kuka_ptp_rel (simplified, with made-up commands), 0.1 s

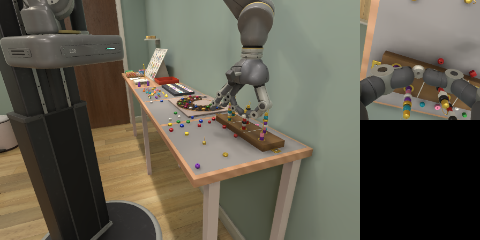R joints -55 55 -36 99 -120 -51 29, 547 263 909, -3 1 -100, -92 38 3, 10, tips 0 -19 158, 30 110 168, 0 14 160, -30 111 168. Torso joints 877. Base. Camera 693 -368 1138, -49 79 -36, 86 51 -3

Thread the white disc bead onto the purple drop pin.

PTP_REL {A1 1.17, A2 0.82, A3 0.46, A4 -3.18, A5 -1.02, A6 -1.67, A7 -2.66}
GRIP(0.0)
